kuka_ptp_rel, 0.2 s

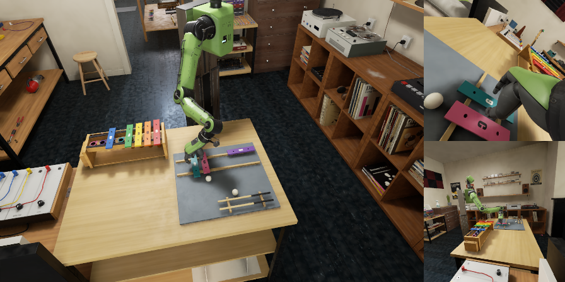R joints 16 37 75 -108 108, 401 -530 48, -1 0 -100, -56 -83 1, 23, tips 15 20 124, 15 73 125, 6 43 75, -10 40 66. Torso joints 762. Base. Camera 1104 -1060 981, -54 50 -68, 70 71 -3

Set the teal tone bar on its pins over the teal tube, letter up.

PTP_REL {A1 -0.11, A2 -0.55, A3 -1.68, A4 2.11, A5 0.50}
GRIP(23.5)
